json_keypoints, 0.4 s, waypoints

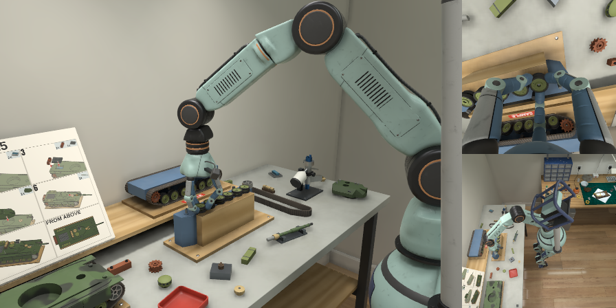R 505 111 116, -1 0 -100, 81 58 -1, 24, tips 0 -20 145, 18 8 145, -17 11 144. Base. Camera -70 825 530, 53 -80 -28, -83 -55 0
{"arm": {"points": [506.9, 110.9, 235.9, 487.4, 98.1, 116.2, 523.2, 123.7, 115.7], "thumb": [0.0, -19.8, 144.7], "index": [18.1, 8.3, 144.8], "middle": [-16.5, 11.4, 144.1]}, "base": [0.0, 0.0, 0.000]}

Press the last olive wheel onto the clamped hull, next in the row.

{"arm": {"points": [506.8, 111.0, 236.0, 483.6, 95.4, 116.3, 527.1, 126.5, 115.7], "thumb": [0.0, -26.4, 145.4], "index": [23.5, 11.8, 145.7], "middle": [-21.6, 14.2, 145.0]}, "base": [0.1, -0.2, 0.000]}
